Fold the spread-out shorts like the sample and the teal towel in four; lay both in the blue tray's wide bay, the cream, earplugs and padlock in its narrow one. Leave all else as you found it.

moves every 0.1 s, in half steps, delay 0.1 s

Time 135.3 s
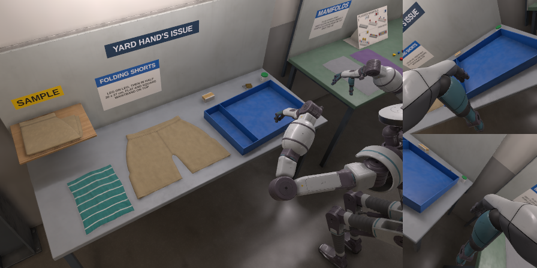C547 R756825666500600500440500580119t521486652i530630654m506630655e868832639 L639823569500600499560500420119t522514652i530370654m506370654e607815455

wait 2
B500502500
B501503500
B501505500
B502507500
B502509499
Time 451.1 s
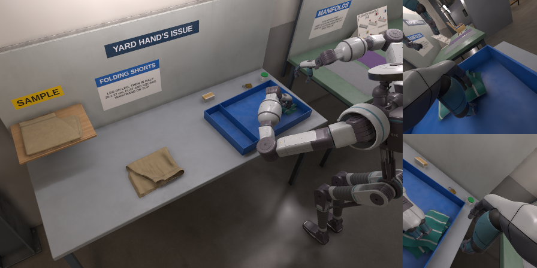C547 R691822689500600501438499579068t521514653i530602655m506602655e818752696 L661869656509599506418511443051t521478653i530406655m506406654e607835534

hold
L500498500501500499500
L500498500503500497500t501498500i500502500m500501500
L499498499503500497500t501497500
L499498499503500497500t501489499i500507499m500503500
L499498499503500497500t500498500i500502500
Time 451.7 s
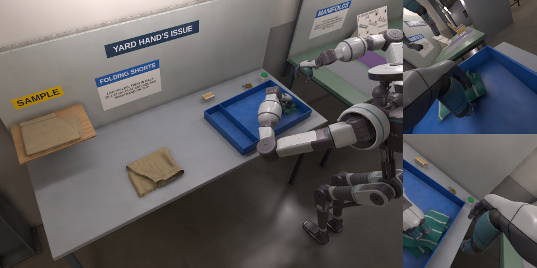C547 R691822690500600501438499579068t521514653i530602655m506602655e818752696 L661869656511599507419513443049t521476653i530408655m506407654e607836534

L499500499502500496500t500497500i500504500m500504500
L497500500502500496500t499498500i500503500m500504500e497498494
L497500500502500496500i500504500m500504500e499498493
L499500499504500496500t500497500i500504500m500504500e500500492
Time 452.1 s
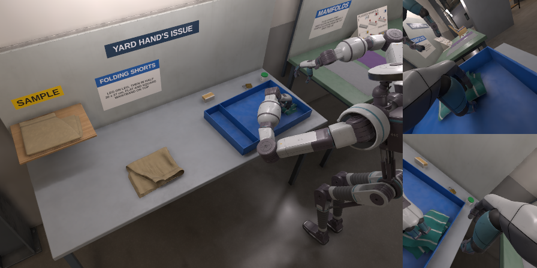C547 R691822690500600501439499579068t521514653i530602655m506602655e818752696 L661869656513599509419516444039t522471653i530412654m506411654e607836532

L499500499504500496500t500497500i500504500m500504500
L499502499503500494500i500504500m500504500
L497502500503500494500t500497500i500504500m500504500
L494502497505500493500t500497500i500504500m500504500
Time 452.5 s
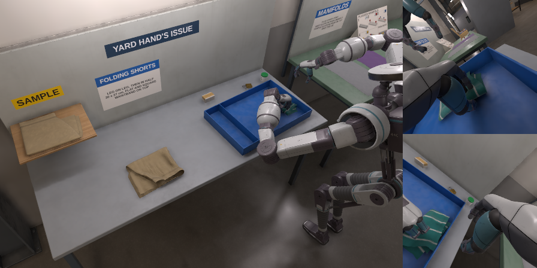C547 R691822689500600501439499579068t521514653i530602655m506602655e818752696 L661868656516598511419520444030t521468653i530417654m506416654e607836531

L493500495506500492500t500496500i500504500m500504500
L492500494507500490500t500493500i500504500m500504500
L492502494507500490500t500496500i500504500m500504500
L490502495508500488500t500494500i500504500m500504500
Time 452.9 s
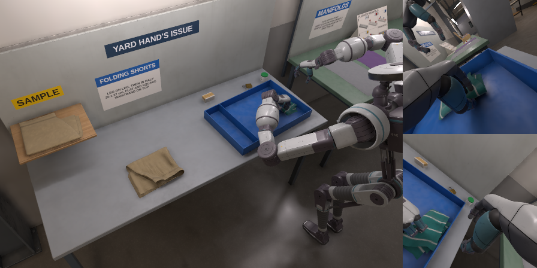C547 R691822690500600501438499579068t521514653i530602655m506602655e818752696 L660869655521597515421526445021t522463653i530422654m506421654e608838527

L489502494511500485500t500497500i500504500m500505500
L488504492512500481500t500497500i500504500m500505500
L488502492514500479500t500497500i500505500m500505500
L493502495511500485500t500497500i500505500m500505500
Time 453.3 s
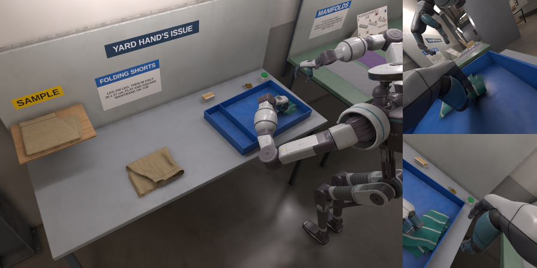C547 R691822690500600501438499579068t521514653i530602655m506602655e818752696 L659869654531593522424538447011t522458653i529427654m506426654e610841522

Lt500497500i500505500m500505500
Lt499497500i500505500m500505500
Lt499497500i500505500m500505500
Lt500496500i500506500m500505500
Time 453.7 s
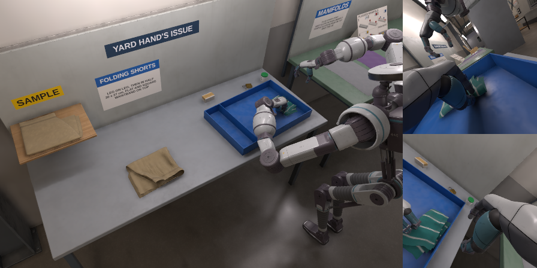C547 R691822689500600501438499579068t521514653i530602655m506602655e818752696 L658869654537589526426545449002t522455653i529432655m506432655e611844520

Lt500496500i500506499m500505500
Lt500495500m500505500
Lt501491497i500508497m500504498
Lt502478492i499517493m500509495
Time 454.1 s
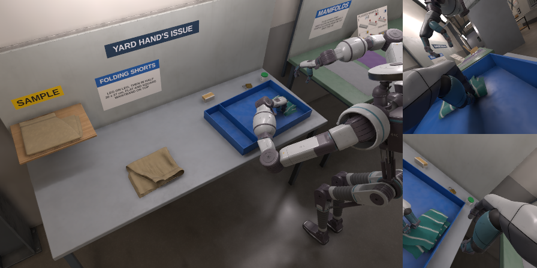C547 R691822689500600501439499579068t521514653i530602655m506602655e818752696 L658869654537589526426545449000t521454654i530435655m506436656e611844520

Lt504466485i498525489m501513493
Lt504463484i498526488m501513493
Lm501509495
hold
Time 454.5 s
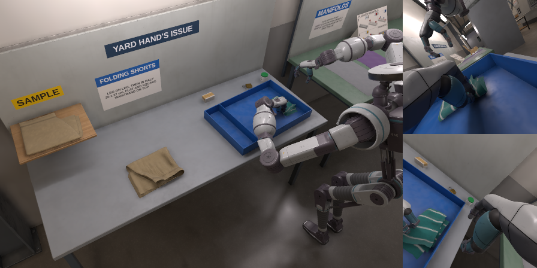C547 R691822690500600501438499579068t521514653i530602655m506602655e818752696 L658869654537589526426545449000t521452653i531437655m506440653e611844520

hold
L500500500494500508500
L501500501489500515500
L501496501486500521500
L503498500485500519500e479466525
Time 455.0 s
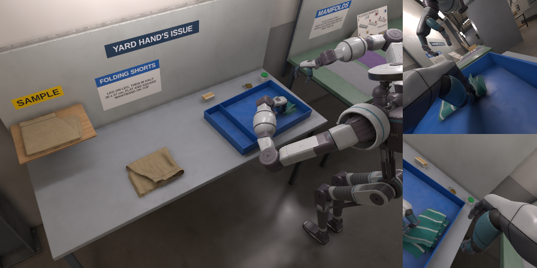C547 R690822689500600501439499579068t521514653i530602655m506602655e818752696 L658869654532592523424540448000t521451653i531436655m506441653e610842521

L501496501484500521500
L501498501485500522500
L501498501486500521500
L503500500488500519500t504467485
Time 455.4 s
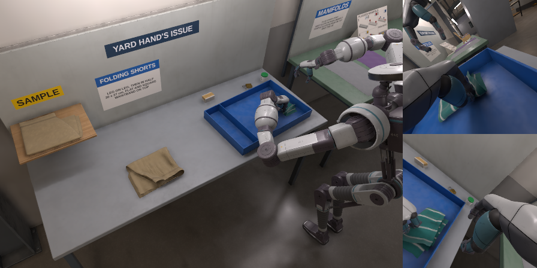C547 R691822689500600501439499579068t521514653i530602655m506602655e818752696 L658869654519597513420523445000t521451653i531436655m506441653e606836527

L500498500489500515500t503475490i498518492m501503498
L499500499491500511500t501487496i498508496m500498500
L494500497494500508500t500502500i500492501m500491501
L496500496494500508500t500501501i499494501m500494502
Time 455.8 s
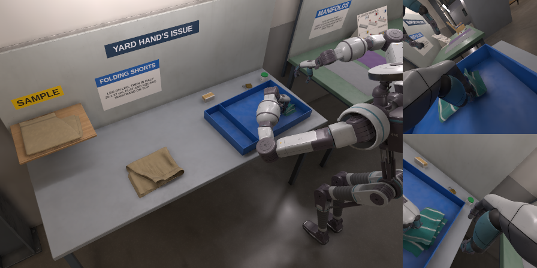C547 R691822690500600501439499579068t521514653i530602655m506602655e818752696 L657869653508600506418510443000t521449653i531440654m506440653e605833531

L497498497494500508500t501506501i499492500m500491502
L497498497495500507500t501503501m500497501
L497500497495502507500t501505500i499494500m500495500
L494500497497500506500t500501500i500499501m500500499
